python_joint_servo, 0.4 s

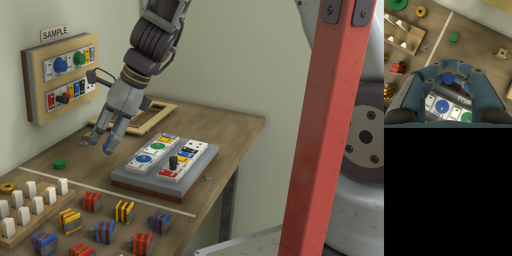R joints -16 32 120 62 22 -19, 790 225 855, 17 39 -90, 92 -38 1, 0, tips 18 -7 146, 18 7 146, -18 19 147, -18 -19 147. Torso joints 381. Base. Camera -35 469 1265, 80 -45 -40, -47 -88 5
arm.servo_j([-0.273, 0.566, 2.094, 1.080, 0.383, -0.334])
arm.gripper.move(0.000)
arm.move_thumb(0.018, -0.007, 0.146)
arm.move_index(0.018, 0.007, 0.146)
arm.move_middle(-0.018, 0.019, 0.147)
arm.move_ring(-0.018, -0.019, 0.147)
torso.move(0.381)
base.move(0.000, 0.000, 0.000)

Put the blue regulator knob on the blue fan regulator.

arm.servo_j([-0.123, 0.516, 2.160, 0.895, 0.579, -0.630])
arm.move_thumb(0.018, -0.005, 0.145)
arm.move_index(0.018, 0.003, 0.144)
arm.move_middle(-0.018, 0.011, 0.145)
arm.move_ring(-0.018, -0.012, 0.145)
